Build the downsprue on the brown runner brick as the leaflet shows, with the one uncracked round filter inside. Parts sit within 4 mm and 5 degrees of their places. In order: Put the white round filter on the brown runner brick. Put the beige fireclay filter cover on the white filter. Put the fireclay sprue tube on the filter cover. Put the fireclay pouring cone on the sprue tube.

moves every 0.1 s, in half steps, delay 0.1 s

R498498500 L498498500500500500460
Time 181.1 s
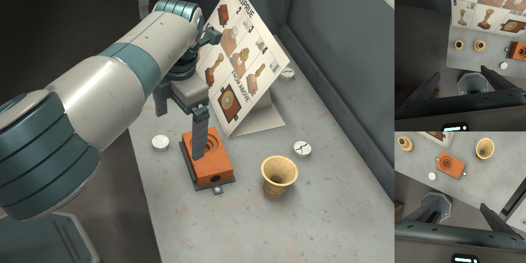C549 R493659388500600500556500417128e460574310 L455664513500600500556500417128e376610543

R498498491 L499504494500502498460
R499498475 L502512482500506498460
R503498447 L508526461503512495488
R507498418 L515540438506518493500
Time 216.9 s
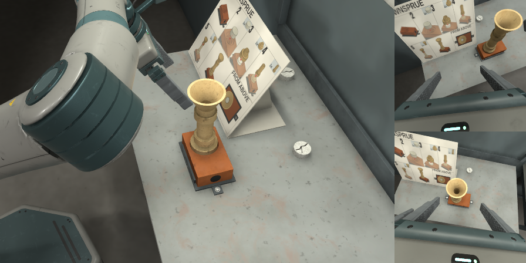C549 R491653419547587516533500406128e469576325 L465671475550586504507500400124e382617542

hold
hold
hold
hold
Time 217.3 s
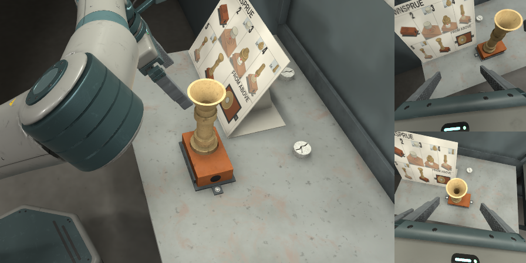C549 R491653419547587516533500406128e469576325 L465671475550586504507500400124e382617542

done
